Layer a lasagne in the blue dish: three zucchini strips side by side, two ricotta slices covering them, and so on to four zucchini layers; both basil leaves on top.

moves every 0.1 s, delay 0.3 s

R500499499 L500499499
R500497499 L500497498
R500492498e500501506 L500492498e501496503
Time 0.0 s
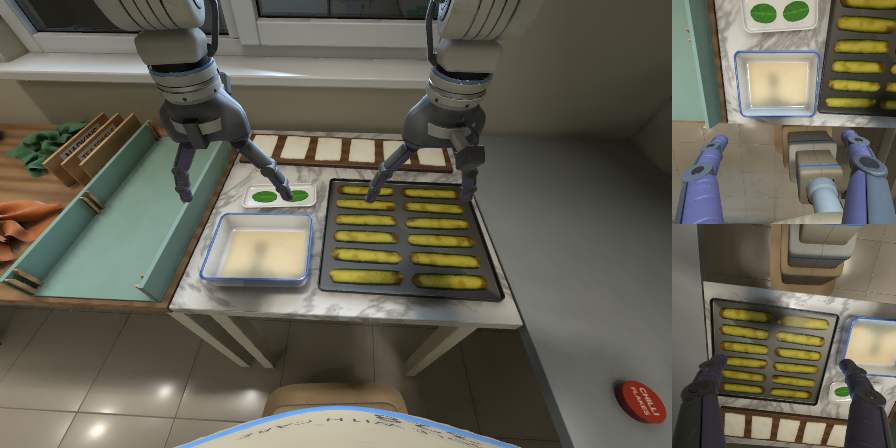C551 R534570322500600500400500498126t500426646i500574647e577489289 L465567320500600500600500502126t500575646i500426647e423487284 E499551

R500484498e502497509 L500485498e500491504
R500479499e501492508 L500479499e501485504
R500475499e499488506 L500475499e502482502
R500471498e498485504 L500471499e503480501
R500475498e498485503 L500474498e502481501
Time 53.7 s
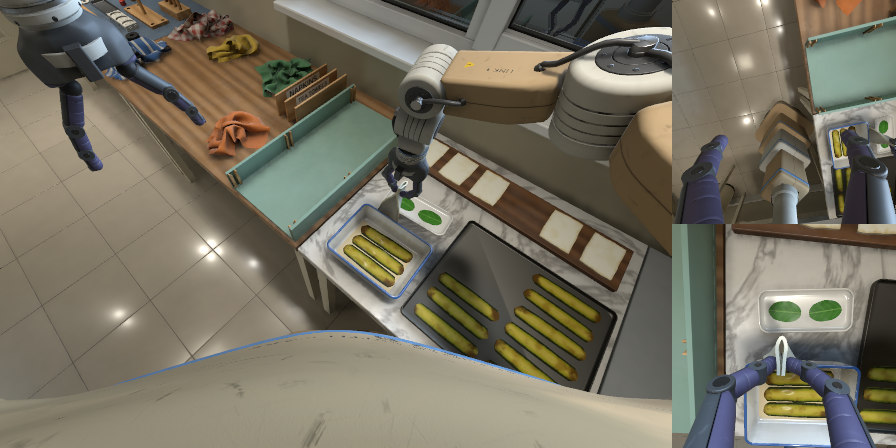C560 R542631349509599511576500435006t500485645i500508645e571539308 L434565324500600500579500562126t500575646i500426647e402484280 E500560

hold
hold
hold
hold
hold
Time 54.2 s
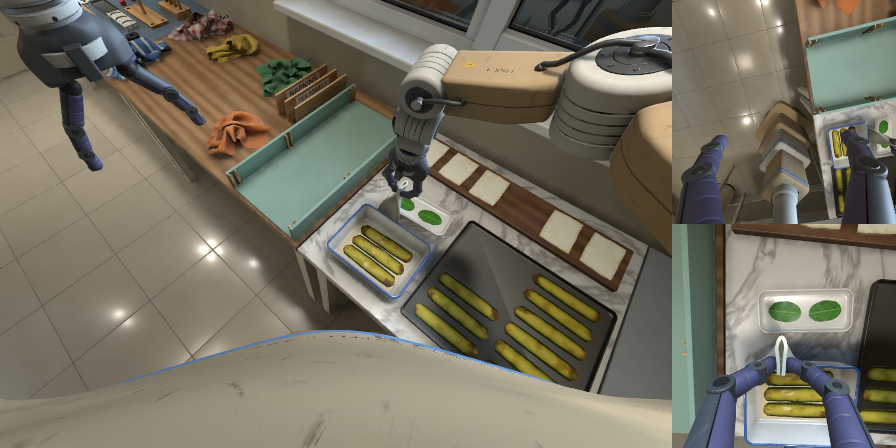C560 R542631350509599511576501435006t500485645i500508645e571539308 L434565324500600500579500562126t500575646i500426647e402484280 E500560

R495502492
R489505484
R484507479499500500500
R482509477498500501500
R482510477498500501500
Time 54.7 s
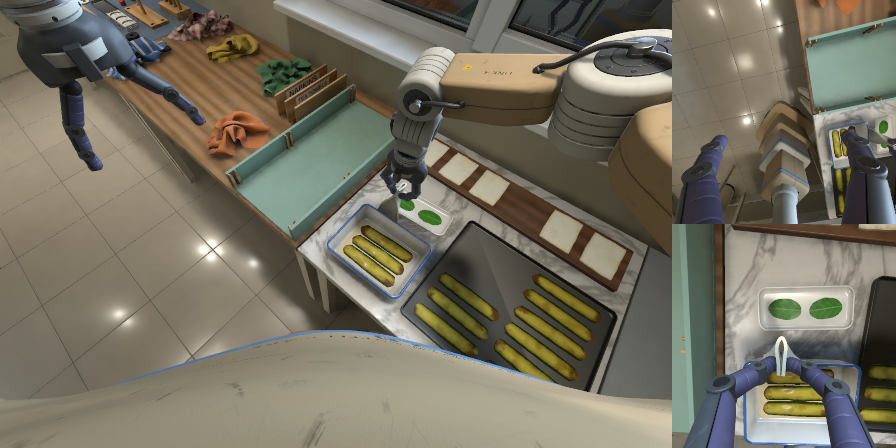C560 R540632347509599511576501435006t500485645i500508645e570540308 L434565324500600500579500562126t500575646i500426647e401484280 E500560

R483509477498500501500
R482510476498500502500
R482512477
R483513478499500501500
R484514479498500501500e488509496
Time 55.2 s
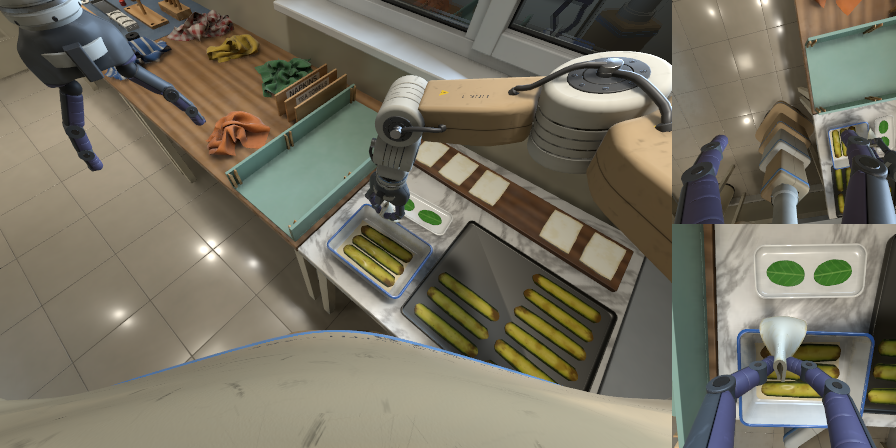C560 R530638335507599508576500435006t500486645i500508646e566544307 L434565324500600500579500562126t500575646i500426647e402484280 E500560

R484515479498500502500
R485515480
R488515482
R490514485
R493512489t500502500
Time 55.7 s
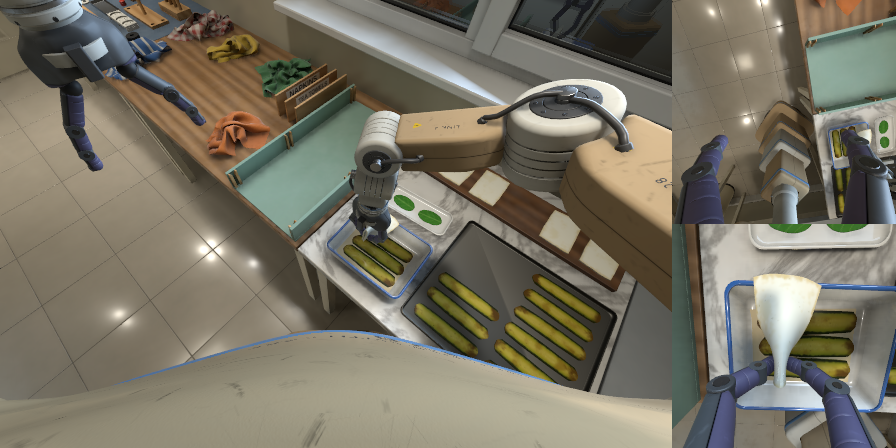C560 R521647324505600505576500435006t500486645i500508646e561550305 L434565324500600500579500562126t500575646i500426647e402484280 E500560

R496509494
R499505497t500498500i500502500
Rt500491501i500512501
Rt500487501i500519501
Rt500489501i500517501
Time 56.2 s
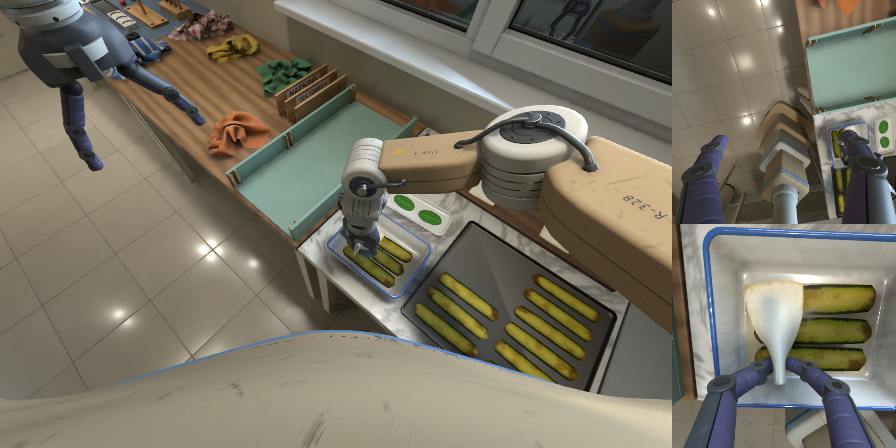C560 R517653320505600505576500435007t500485645i500508646e557555303 L434565324500600500579500562126t500575646i500426647e402484280 E500560

Rt500494500
hold
hold
hold
hold
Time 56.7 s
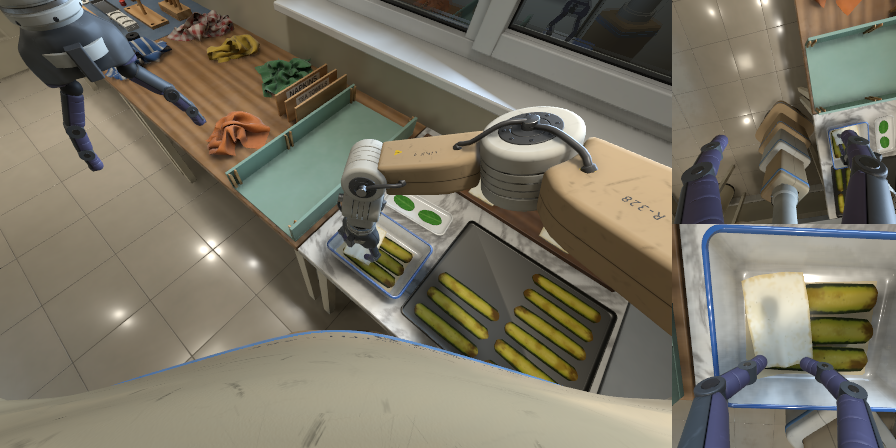C560 R517653320505600505576500435039t500472646i500528647e557555303 L434565324500600500579500562126t500575646i500426647e402484280 E500560

R503485499
R507472499
R520467500
R533470501t500494500i500505500e534478509
R546480502t500483500i500517500e540480507
R553492503500501499500t500477500i500523500
R556498503
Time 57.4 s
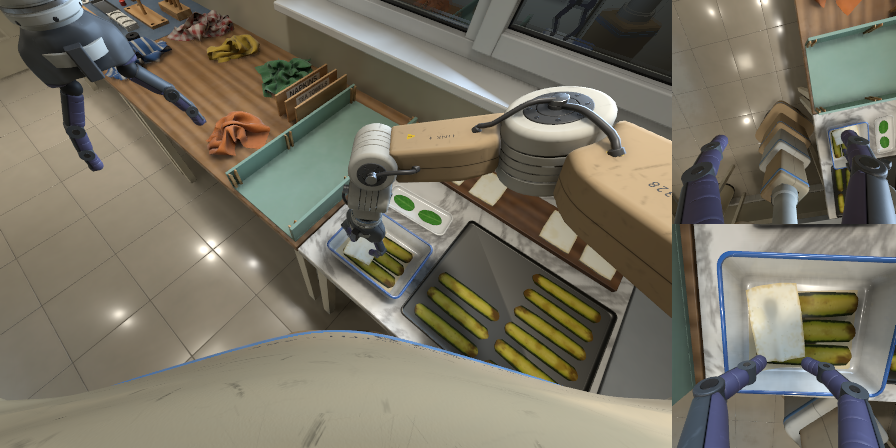C560 R522642320505600506576500435040t500472646i500528647e567547307 L434565324500600500579500562126t500575646i500426647e402484280 E500560

R555500503
R556500503500500499500
R555501503
R554501503501501499500
R555500503
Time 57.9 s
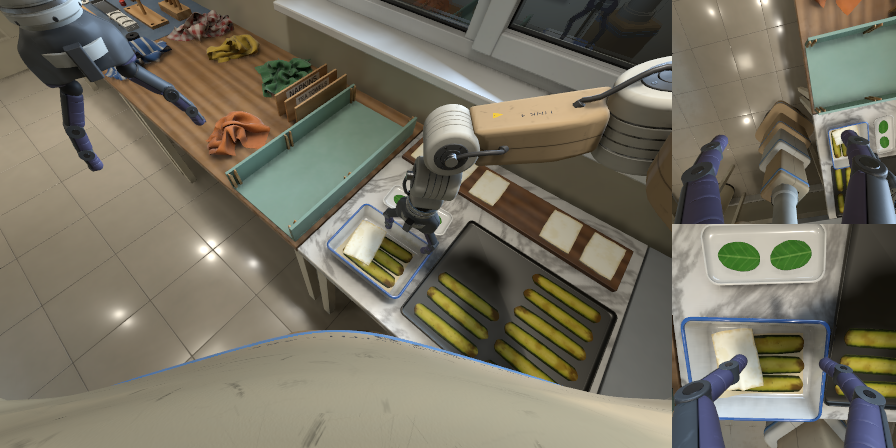C560 R550639322505600506576500434086t500448646i500551647e593542305 L434565324500600500579500562126t500575646i500426647e401484280 E500560

R554500503
R555500504501501499500
R554500504
R554500503
R554500503501500499500
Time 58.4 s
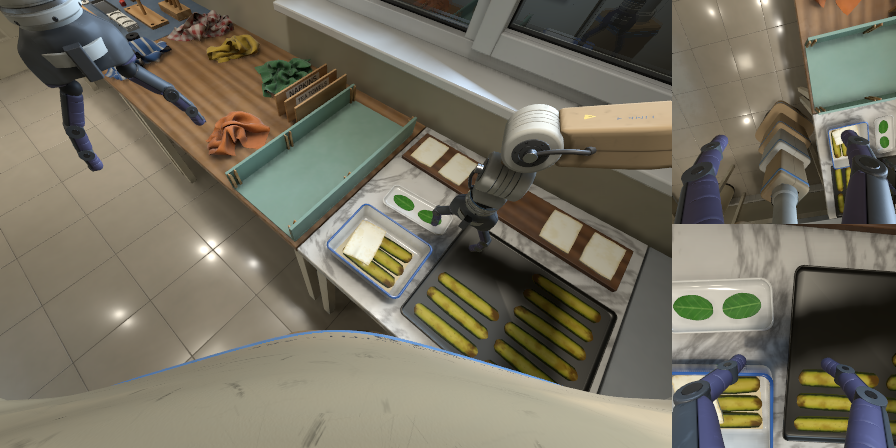C560 R579640325506600507575500434087t500448646i500551647e614540294 L434565324500600500579500562126t500575646i500426647e401484280 E500560

R554500503e519495482
R553500503
R553499504501501499500
R554499503
R553500503
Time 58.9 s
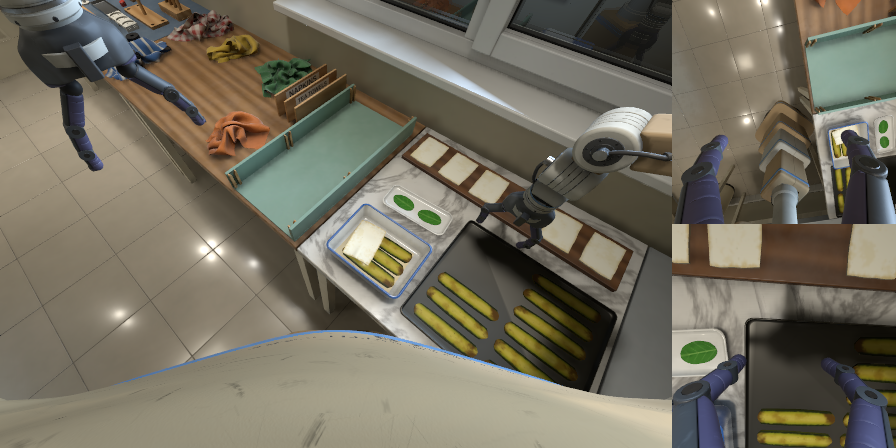C560 R609641327507599508574500433087t500448646i500551647e626538284 L434565324500600500579500562126t500575646i500426647e401484280 E500560

R553500503501500499500
R551501503
R547505503501501498500
R538510503
R525515501
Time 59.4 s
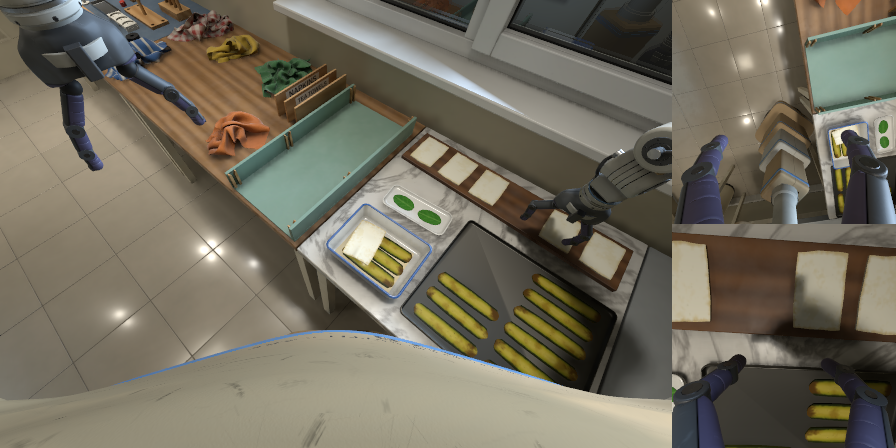C560 R638642330508599509574500433087t500448646i500551647e630540279 L434565324500600500579500562126t500575646i500426647e401484280 E500560

R511516500501500499500
R503509499
hold
R498498498
hold
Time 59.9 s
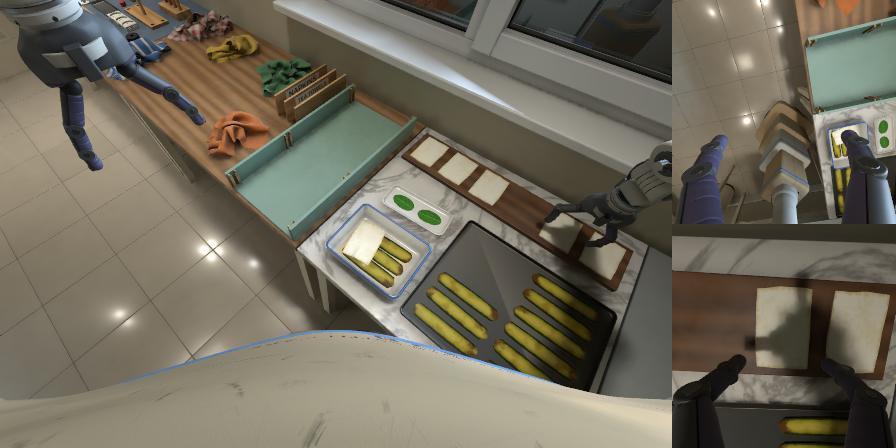C560 R653650331509599509573499432087t500448646i500551647e625548283 L434565324500600500579501562126t500575646i500426647e401484280 E500560

R499499499
R498504500501500500500
R496509499
R496511499501501500500
R497510499
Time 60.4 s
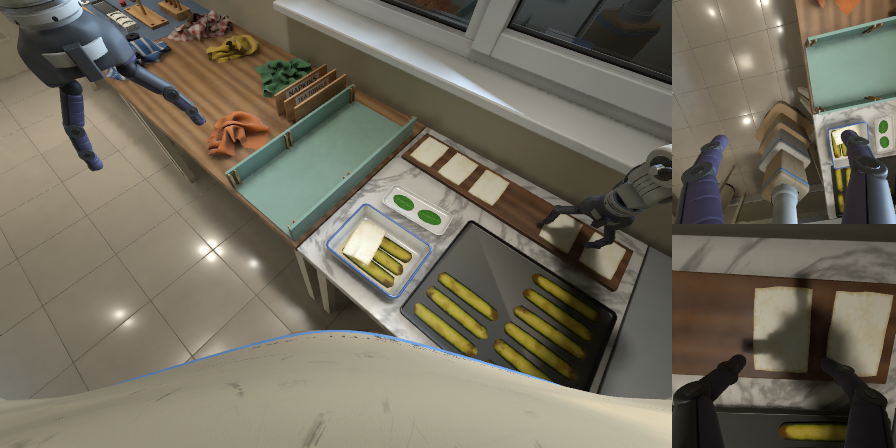C560 R653650331509599510573500432087t500448646i500551647e625548283 L434565324500600500579501562126t500575646i500426647e401484280 E500560

R497508500
R498505499
R499501499
hold
R499499498
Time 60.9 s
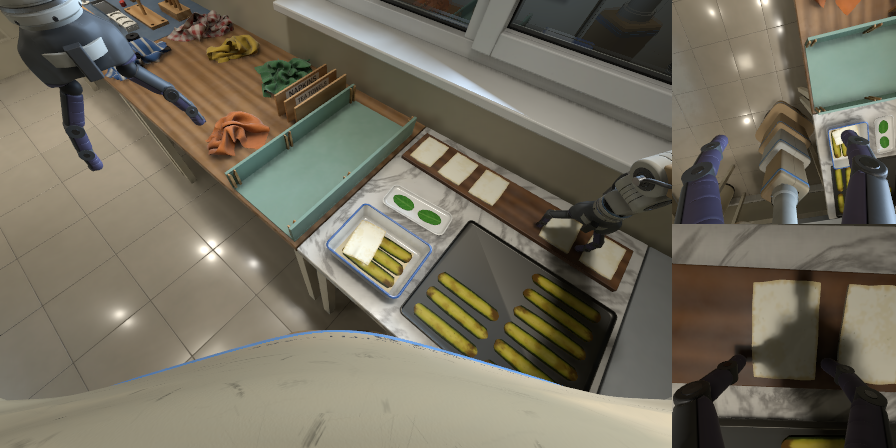C560 R652656331509599510573500431087t500448646i500551647e622553284 L434565324500600500579501562126t500575646i500426647e401484280 E500560

hold
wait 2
Rt500507500i500494500
Ri500489500
hold
Rt500501500i500495500
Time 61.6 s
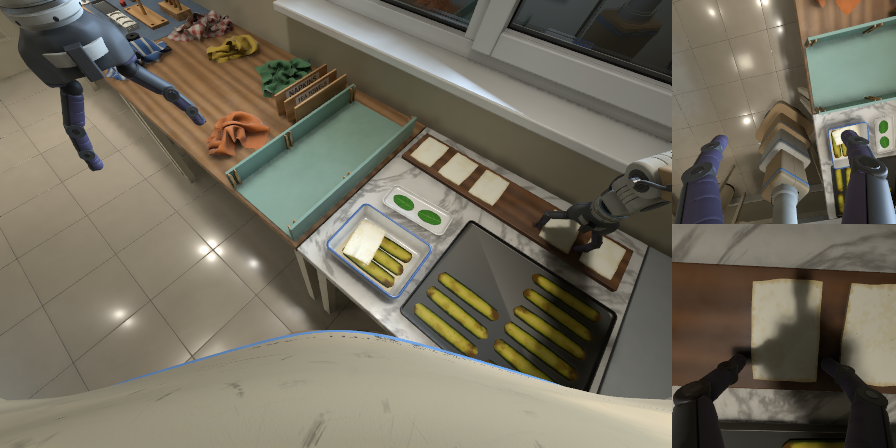C560 R652657332510599510573500431085t500449646i500551647e622554285 L434565324500600500579501562126t500575646i500426647e401484280 E500560

Ri500495500
Ri500495500
Rt500502500
Rt500504500
hold
Rt500500499i500498500
Rt500503500i500492500
Rt500507499i500487499
Rt500510500i500484499
Rt500510499i500485499
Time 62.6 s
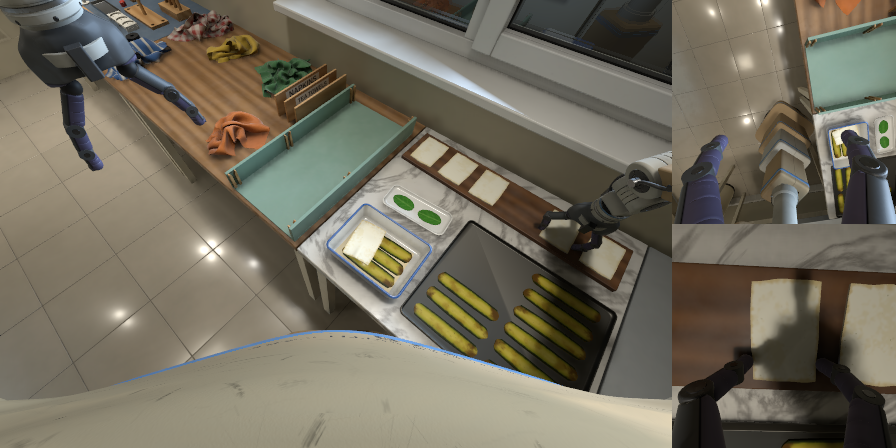C560 R652657331510599510573500431072t500456646i500544646e622554285 L434565324500600500579501562126t500575646i500426647e401484280 E500560

Rt500510499i500486499
R499497498t500510499i500487499
Rt500509499i500489498
R498496499t500509499i500490498
Rt500508499i500491498
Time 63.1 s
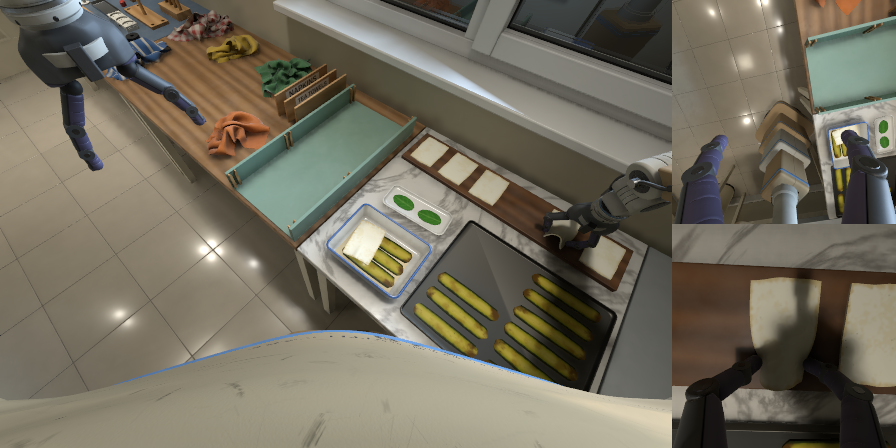C560 R652657331509599510573500431040t500470645i500526645e622554284 L434565324500600500579501562126t500575646i500426647e401484280 E500560

Rt500504500i500496500
R499497498t500501501i500501502
Rt500501501i500501502
Ri500500501
Rt500502500i500498500
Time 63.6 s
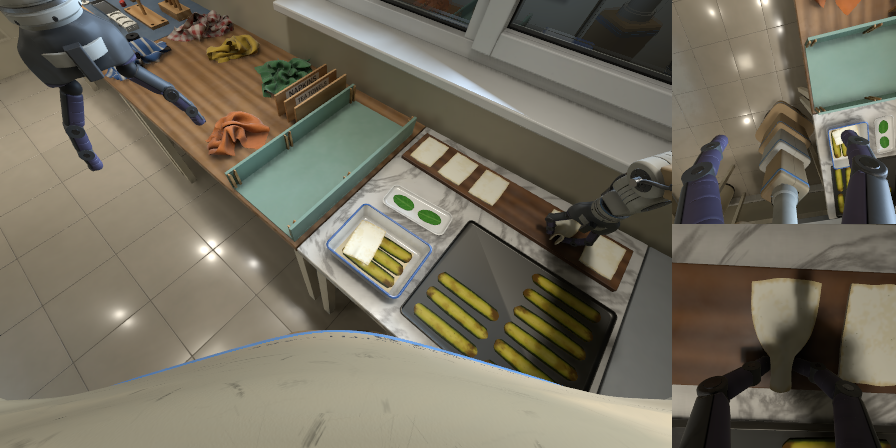C560 R652656331509599510573500431022t500479645i500517644e622553284 L434565324500600500579501562126t500575646i500426647e401484280 E500560

Rt500503500i500497500
hold
Ri500497500
Rt500503499i500497499
R497497498i500497499
R496497498
hold
Rt500501500i500498500
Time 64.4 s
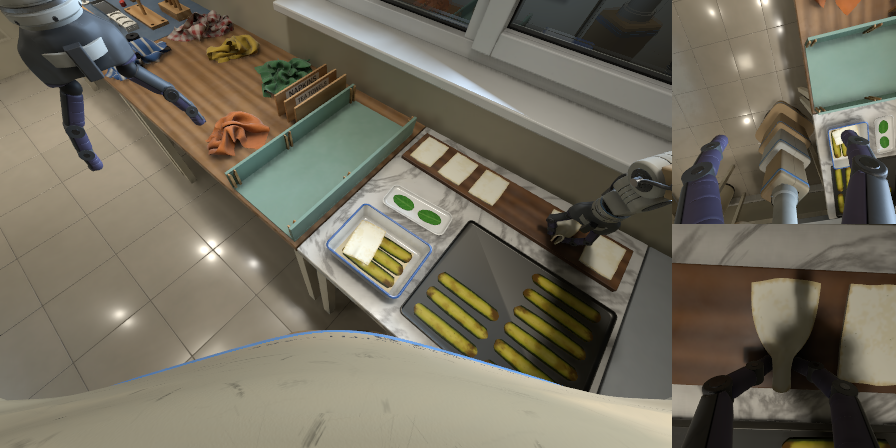C560 R652656331509599510573500431015t500483645i500514645e622553284 L434565324500600500579501562126t500575646i500426647e401484280 E500560

hold
hold
Rt500502500i500498500
hold
hold
Rt500502500i500498499
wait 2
Ri500498500
R499495499t500501500
R499489499
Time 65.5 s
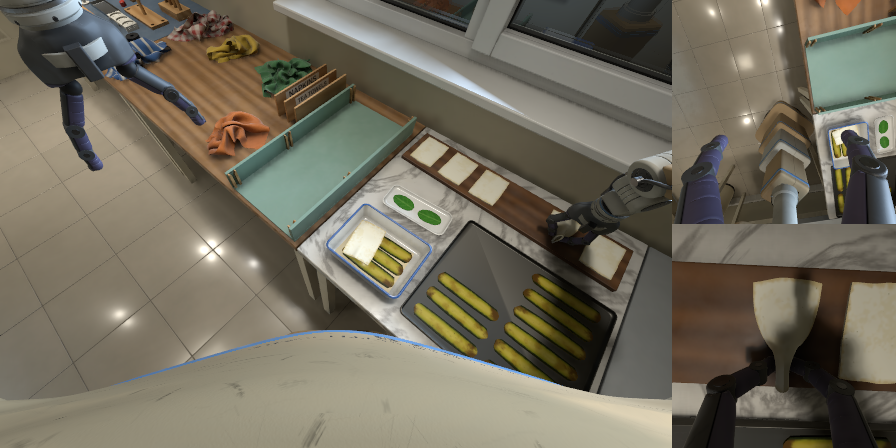C560 R651656331509599510573500431008t500487645i500511645e623552284 L434565324500600500579501562126t500575646i500426647e401484280 E500560

R499480498t500502500i500498500
R499469498
R497459498i500497499
R495451498t500502499
R488449499t500503499i500495498
R473456500499499501500t500504499i500494498
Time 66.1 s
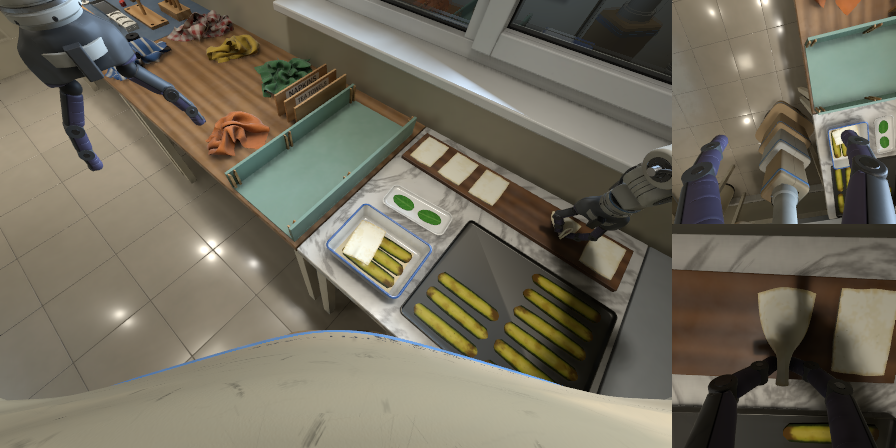C560 R651646331510599511573501431007t500487645i500510645e628543280 L434565324500600500579501562126t500575646i500426647e401484280 E500560

R460467502t500505498i500493497
R452483502499499500500t500506498i500492497
R445494503499499500500t500507497i500490496
R444501503
R444503502499499501500t500504499i500494498
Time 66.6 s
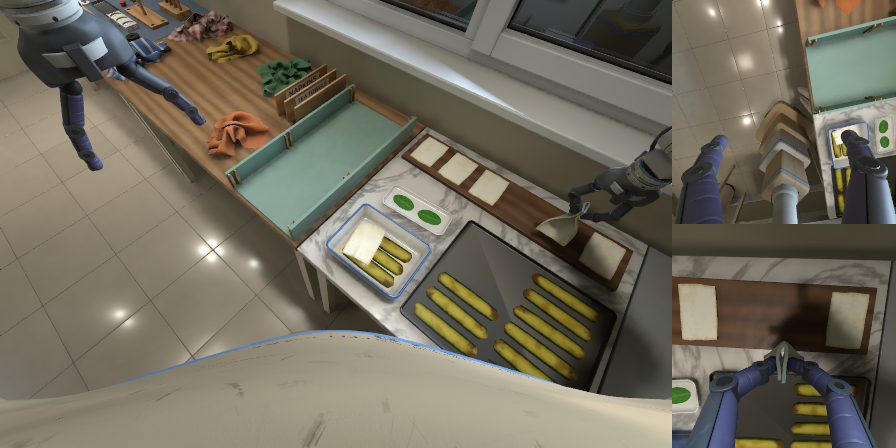C560 R639625332509599511573501432005t500488645i500510645e632531276 L434565324500600500579501562126t500575646i500426647e401485280 E500560

R444503502499499501500t500502499i500497499
R445502502
R445502502499499501500t500502499i500496499
R446502503
R446503502
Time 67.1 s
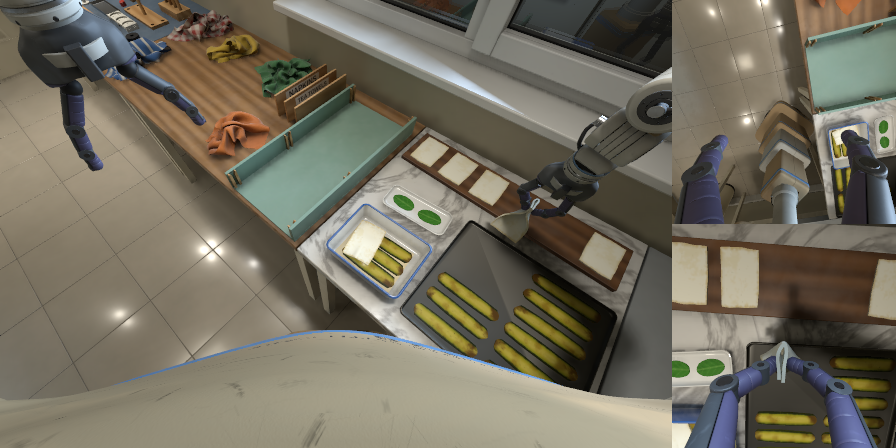C560 R609627334509599510575500433005t500488645i500510646e624532286 L434565324500600500579501562126t500575646i500426647e401484280 E500560

R445503502500499501500
R445503502499499501500
R447502502
R451502502500499501500
R457502502
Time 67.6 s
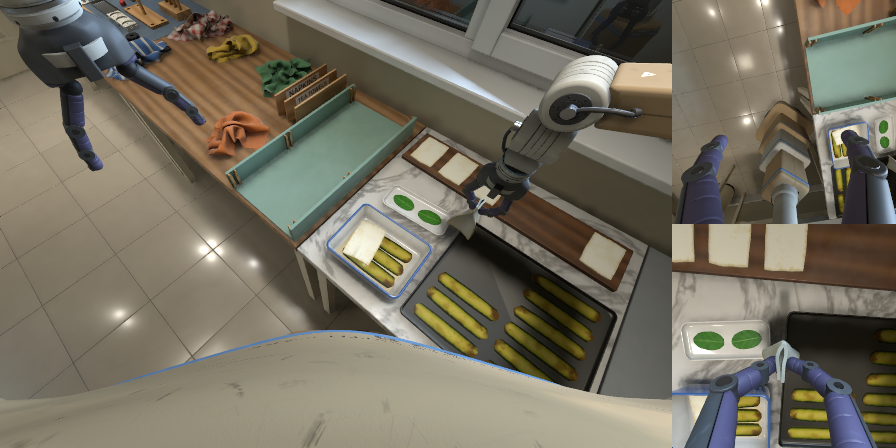C560 R580629336508599509576500435005t500488645i500510646e607535299 L434565324500600500579501562126t500575646i500426647e401484280 E500560

R467501501
R477500500
hold
R498499499
hold
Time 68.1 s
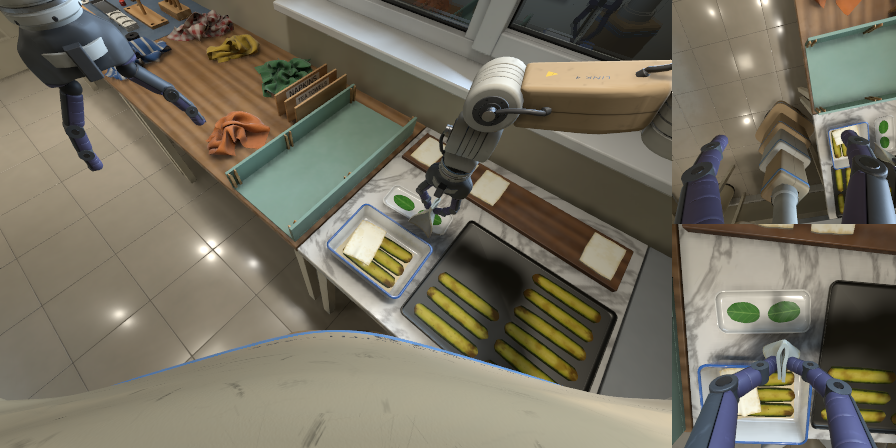C560 R558631337507599508576500435005t500488645i500510646e592538305 L434565324500600500579500562126t500575646i500426647e402484280 E500560

hold
hold
hold
R502499499
hold
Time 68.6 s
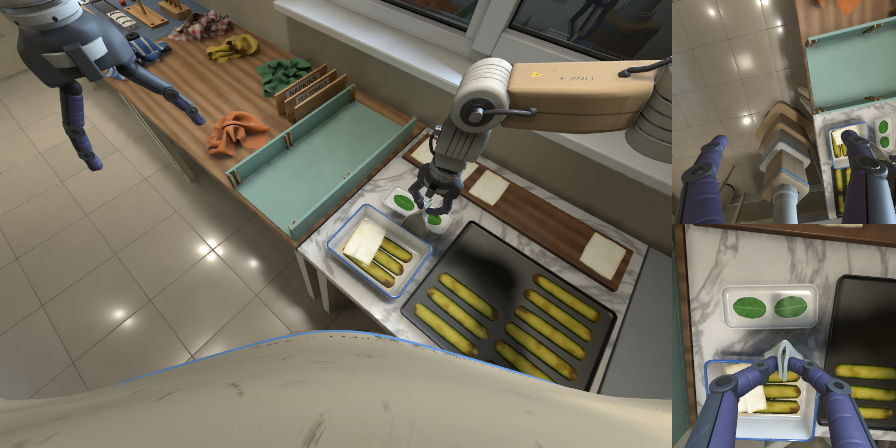C560 R556631337507599508576500435005t500488645i500510646e591538305 L434565324500600500579500562126t500575646i500426647e401484280 E500560

hold
hold
hold
hold
hold
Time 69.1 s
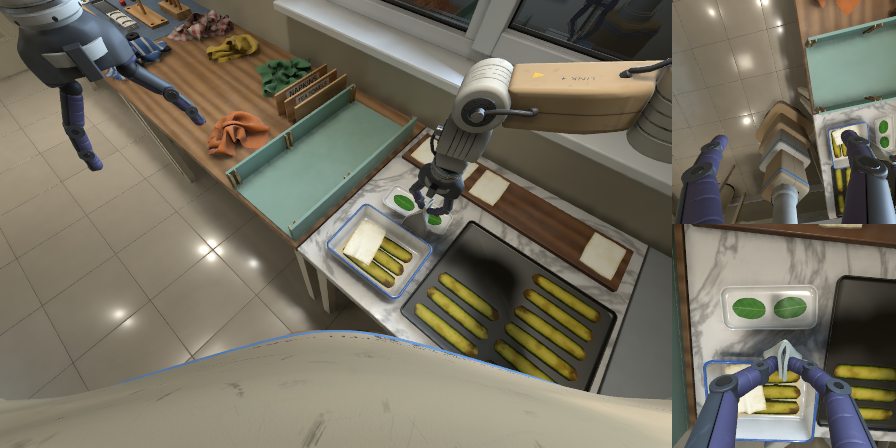C560 R557631337507599508576500435005t500488645i500510646e592538305 L434565324500600500579500562126t500575646i500426647e401484280 E500560

hold
hold
hold
R494502492
R488505485
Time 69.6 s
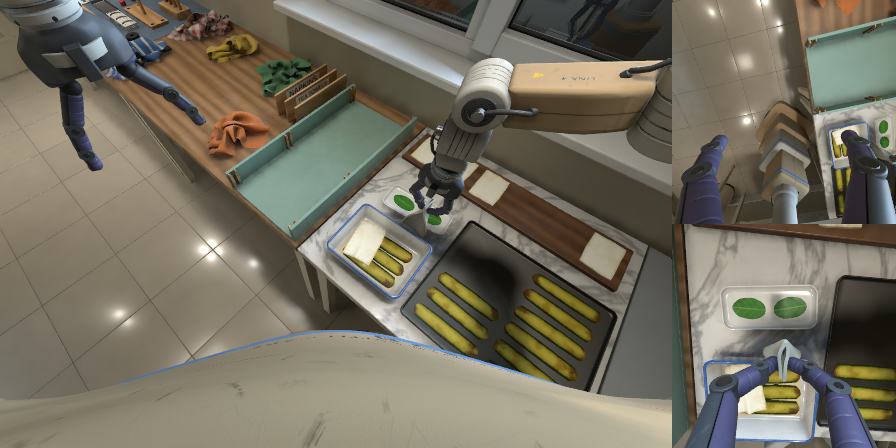C560 R557631337507599508576500435005t500488645i500510646e592538305 L434565324500600500579500562126t500575646i500426647e401484280 E500560

R484507480499500500500
R482508477e489505502
R481509476499500501500
R482509477
R482510478499500501500
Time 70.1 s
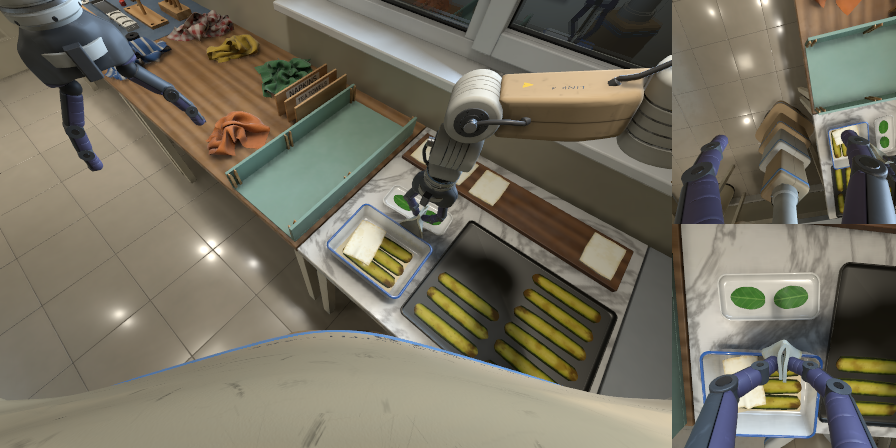C560 R551634331507599508576500435005t500488645i500510646e588541306 L434565324500600500579500562126t500575646i500426647e401484280 E500560

R482512478
R482513478499500501500
R483514478
R484515479499500501500
R484516480
